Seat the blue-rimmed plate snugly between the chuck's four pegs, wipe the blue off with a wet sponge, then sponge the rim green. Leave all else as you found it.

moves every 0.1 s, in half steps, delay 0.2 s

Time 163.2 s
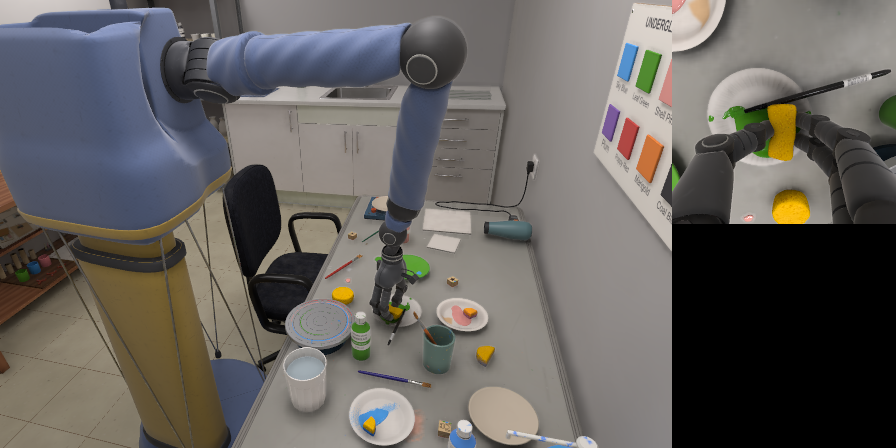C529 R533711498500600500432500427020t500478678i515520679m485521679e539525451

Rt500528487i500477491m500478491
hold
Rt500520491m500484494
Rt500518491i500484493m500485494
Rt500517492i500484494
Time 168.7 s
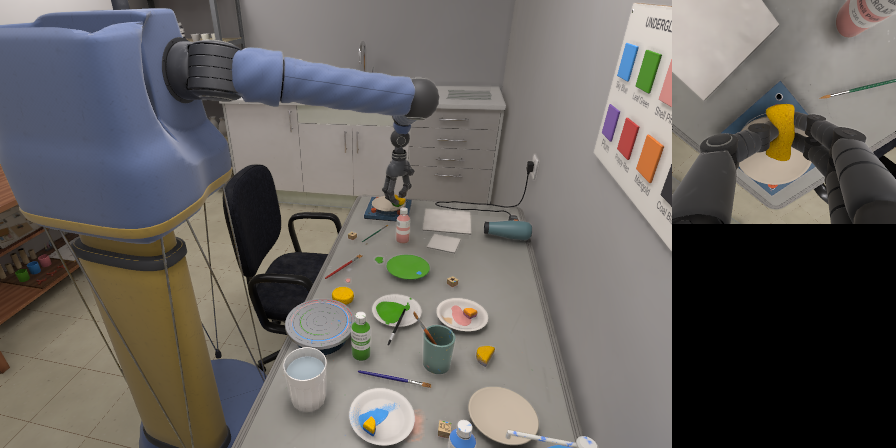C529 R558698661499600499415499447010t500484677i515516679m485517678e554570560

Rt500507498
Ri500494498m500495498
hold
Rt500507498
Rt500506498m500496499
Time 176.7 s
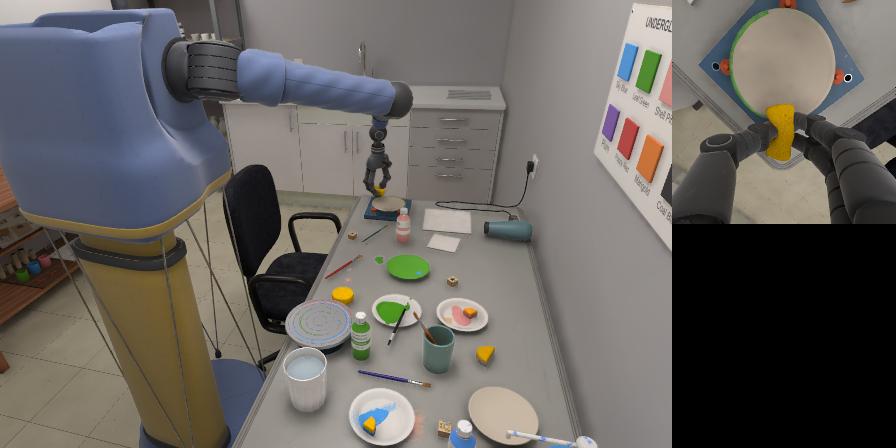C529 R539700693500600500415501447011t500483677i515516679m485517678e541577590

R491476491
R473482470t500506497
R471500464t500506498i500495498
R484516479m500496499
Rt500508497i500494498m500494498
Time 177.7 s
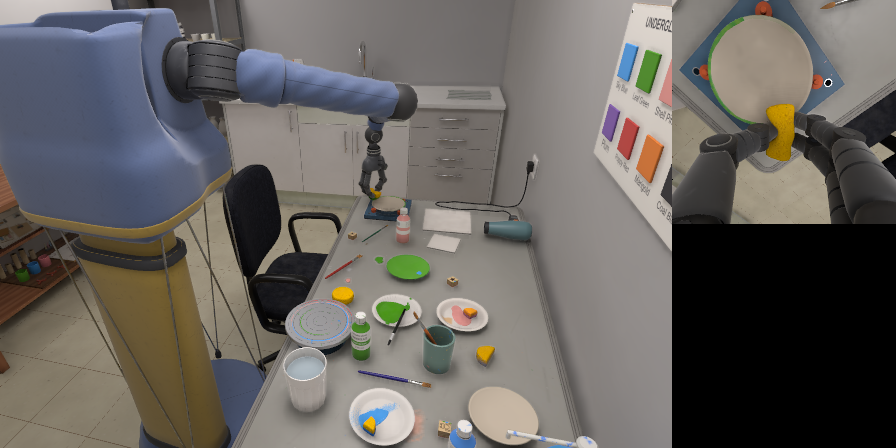C529 R534699686500600500415500448011t500483677i515516679m485517678e544577585

hold
R498490502
R499476484
R501482450
R501500442t500508497
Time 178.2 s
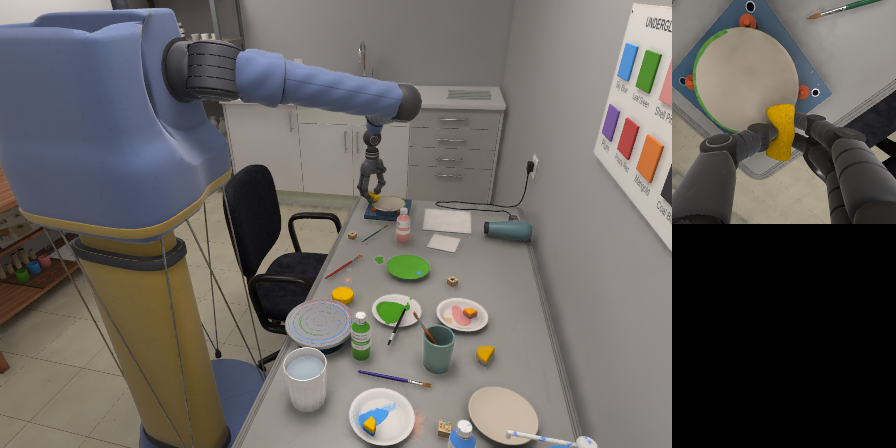C529 R532700681500600500415500447011t500483677i515516679m485517678e546577580

R501518466
hold
R496488502
R505476486i500493497
R524484454t500508497
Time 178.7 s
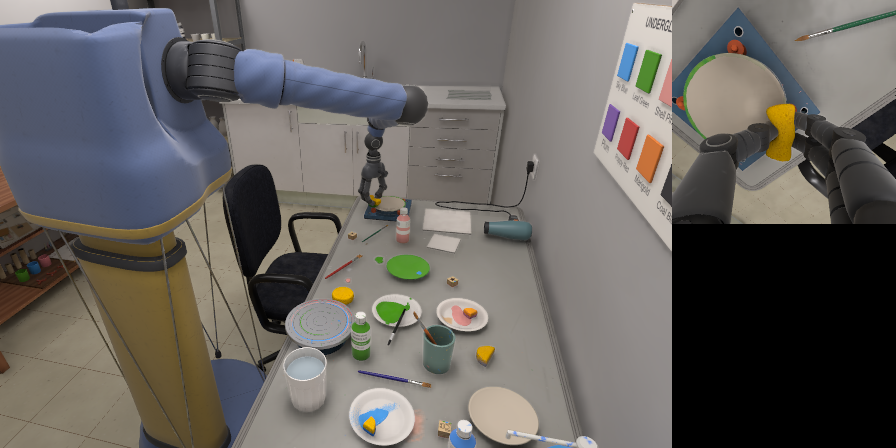C529 R533701672500600500415500447011t500483677i515516679m485517678e549577572

R529500447
R515518469t500509497i500493498m500493498
R499514492
R496490502i500492498
R511476493i500492497
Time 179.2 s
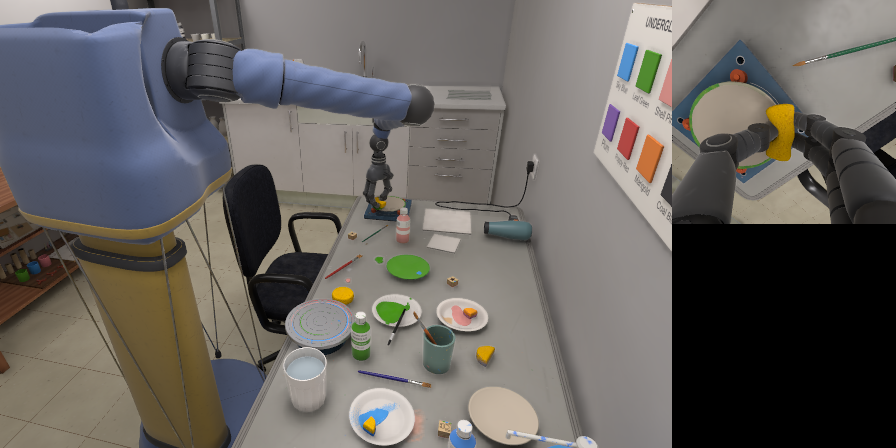C529 R538702664500600500415500447010t500484677i515516679m485517678e552575564

R537484471t500507497i500493497m500494498
R543500466t500507498m500495498
R522518480t500506498i500494498
hold
R496488502i500495498e501492506
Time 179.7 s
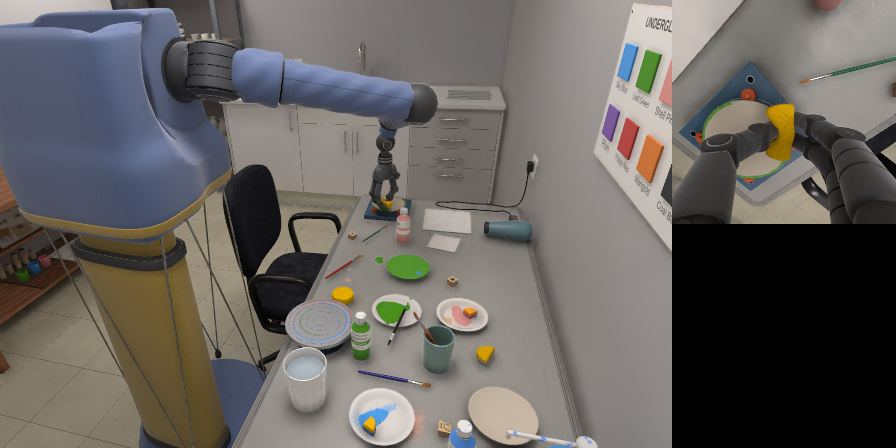C529 R545700660500600500415500447010t500483677i515516679m485517679e554573560

R512474499t500506498
R539482492
R545502490
R526518494
hold
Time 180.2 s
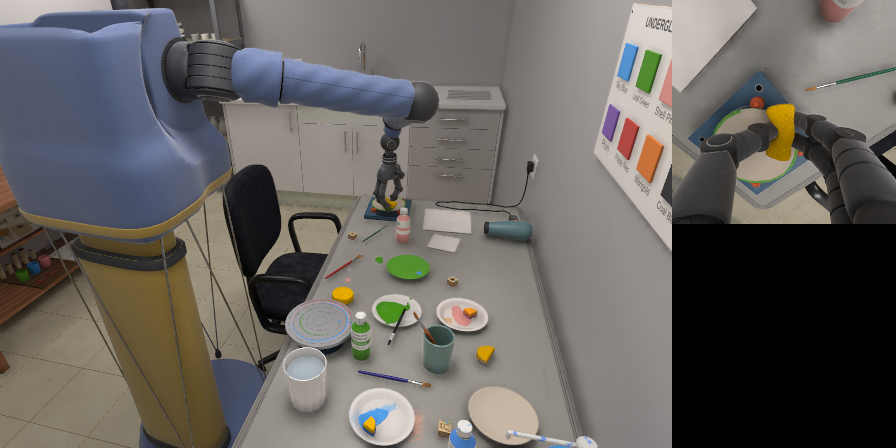C529 R550699659500600500415500448011t500483677i515516679m485517678e554572559

R496488500
R488456501
R478428502i500494498
R459420508
R437430514
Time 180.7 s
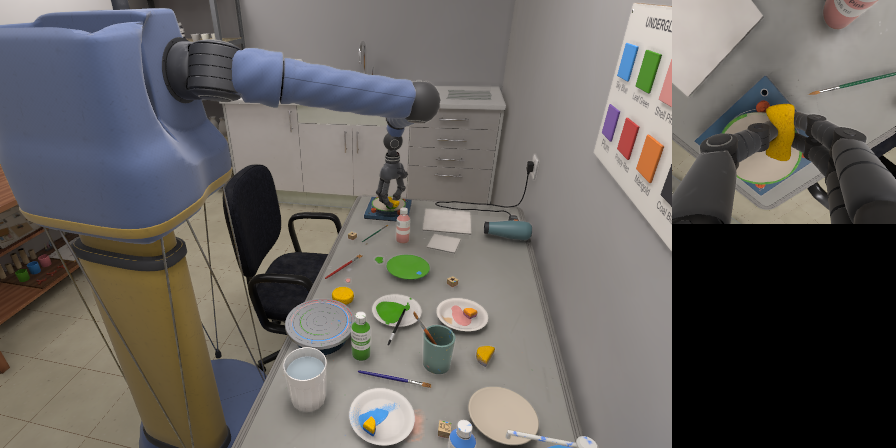C529 R551696659500600500415500448011t500483677i515516679m485517678e555571558

R421442519e499472528
R416446522e498458540
R415446520e496454545
R413446518e494452547
R417446518e493438551
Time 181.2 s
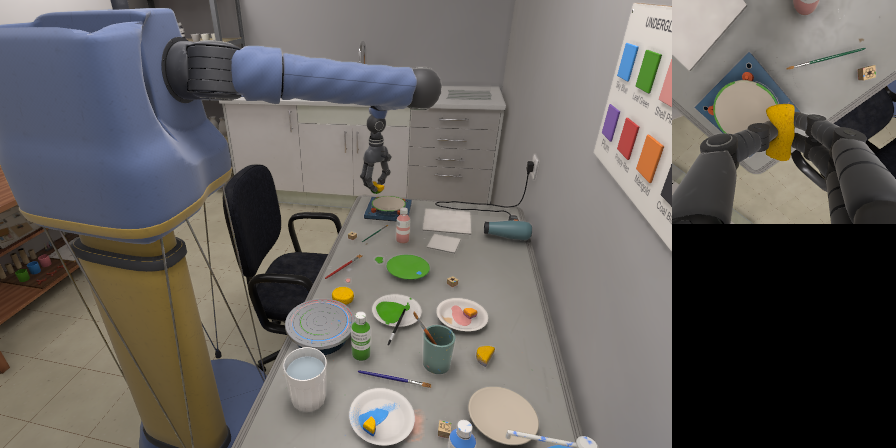C529 R533680663501600501415501447011t500483677i515516679m485517678e556563561

R417446518e490440549
R437456514e491454537
R470478505e494478523
R492494501
hold
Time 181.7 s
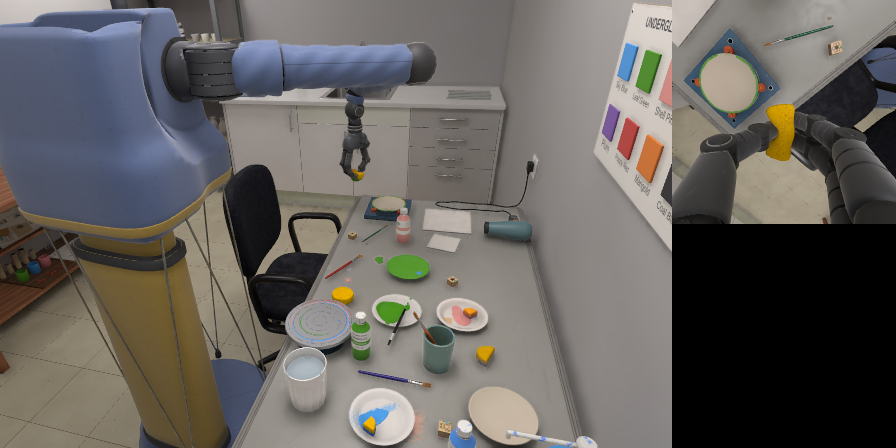C529 R513667667501600501415501447011t500483677i515516679m485517678e554548572

hold
hold
R496496498
hold
hold
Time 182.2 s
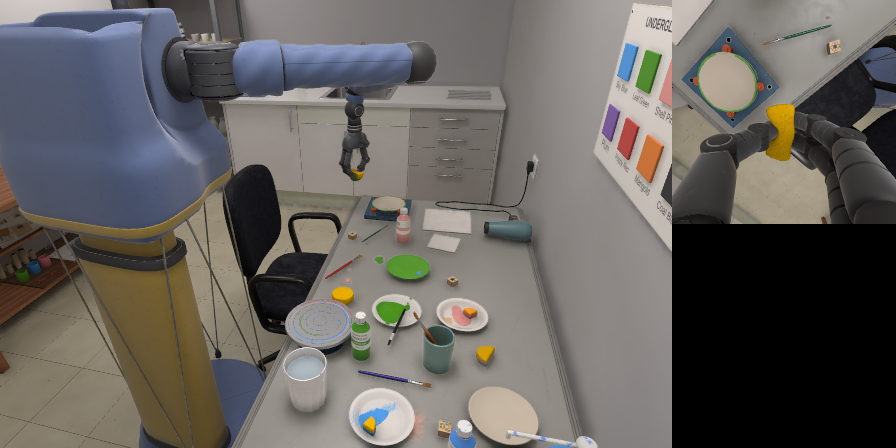C529 R514667668500600500415500447011t500483677i515516679m485517678e553547573

R496498498
hold
hold
hold
R536516497
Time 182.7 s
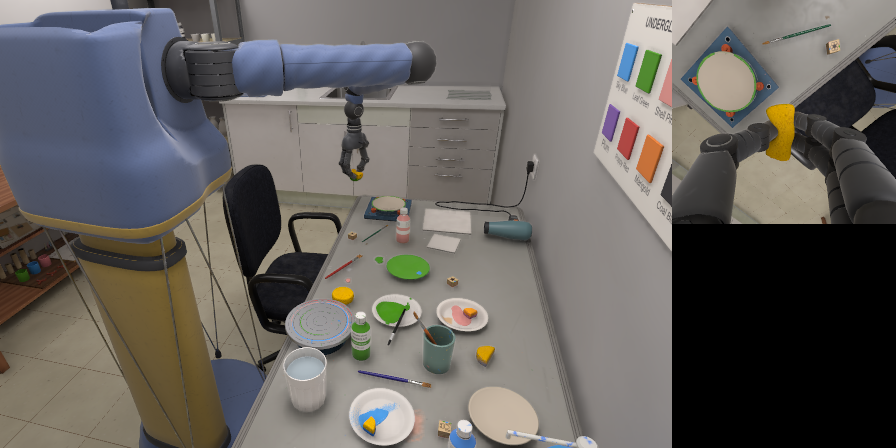C529 R513668668500600500415500447011t500483677i515516679m485517678e553547573

R574536493
R591544490
R590544492
R588542492e503514488
R588542492
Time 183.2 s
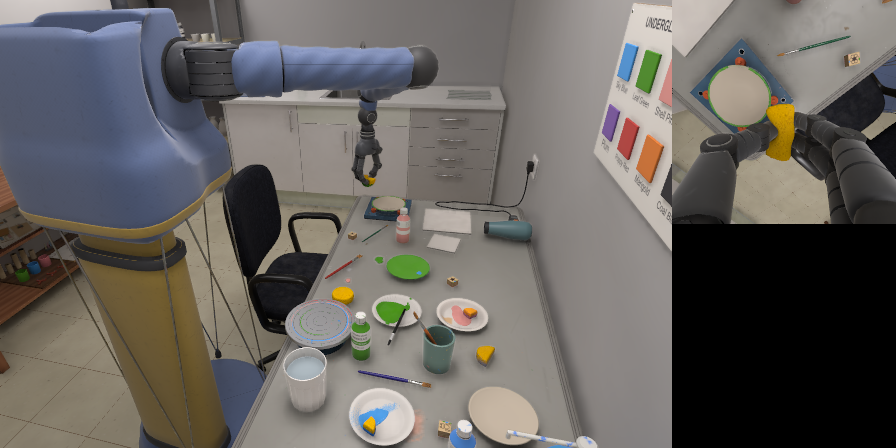C529 R529675667500600500415500447011t500483677i515516679m485517678e554550570

R588542492
R588544492
R588544492
R582546493
R548546496e492522519
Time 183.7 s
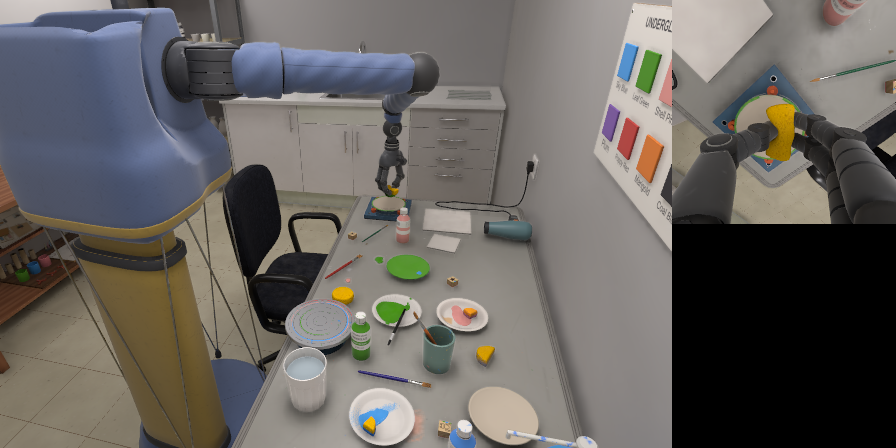C529 R553688665499600500415499447011t500483677i515516679m485517678e555554567

R514548497
R498542498
R494532499
R496502498
R496476498
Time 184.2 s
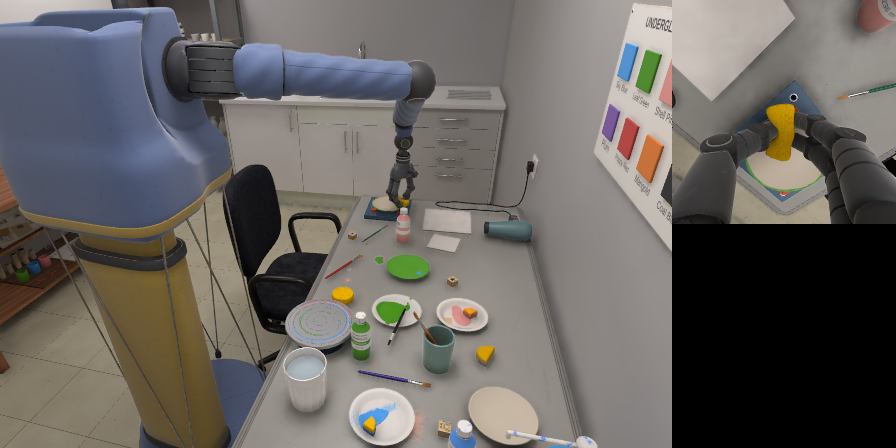C529 R563701665500600500415500447011t500483677i515516679m485517678e553560570

R489476493
R481492486
R483512487
R491522495
R498502500
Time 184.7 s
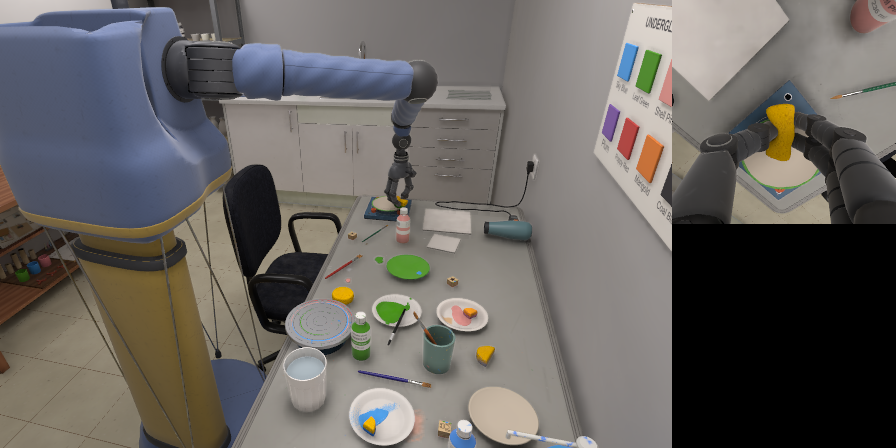C529 R560700663500600500415500447011t500483677i515516679m485517678e554559568

R496476500
R487474493
R479490488
R483512491
R492524497
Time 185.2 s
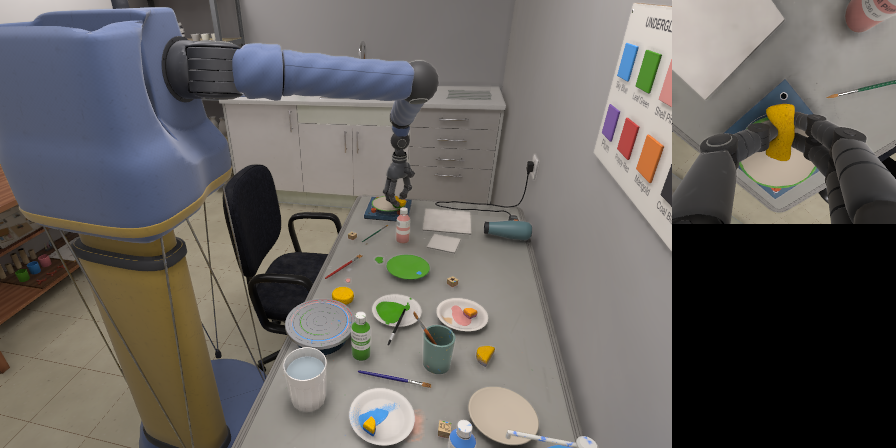C529 R559699662500600500415500447011t500483677i515516679m485517678e554559567

R498504498
R496470500
R482438502e506472495
R462418503
R436422508
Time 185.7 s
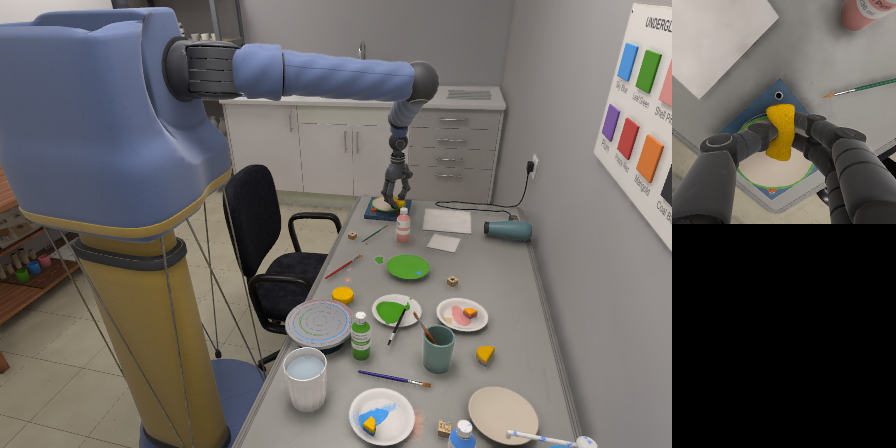C529 R557698662500600500415500447011t500483677i515516679m485517678e555560566

R417438512
R407446514
R405448515e494486525
R405448513e493484531
R405446513e493482529
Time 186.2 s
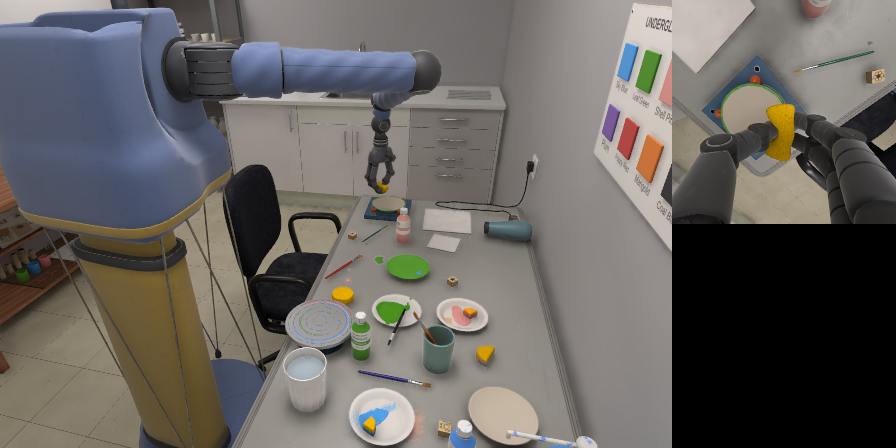C529 R537681664501600501415501447011t500483677i515516679m485517678e556552565

R405446513
R413450512
R444470507
R480488502
R498496498
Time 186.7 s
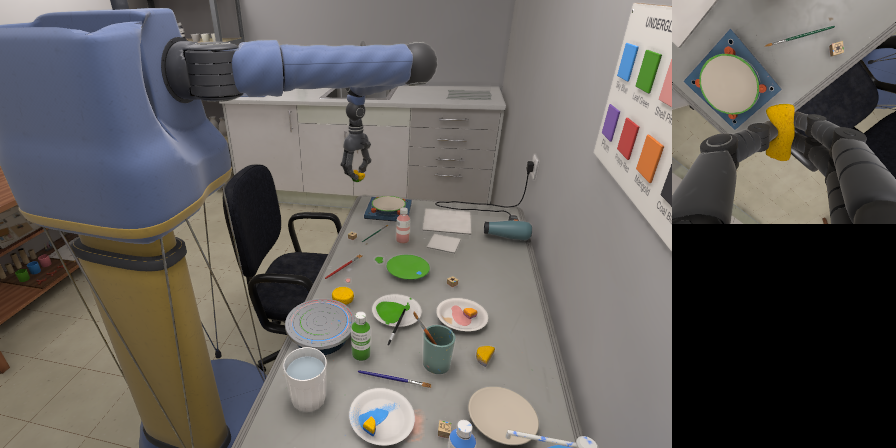C529 R514668668501600501415501447011t500483677i515516679m485517678e554548572

hold
hold
hold
R502504456500498500500
R506510411500496500500
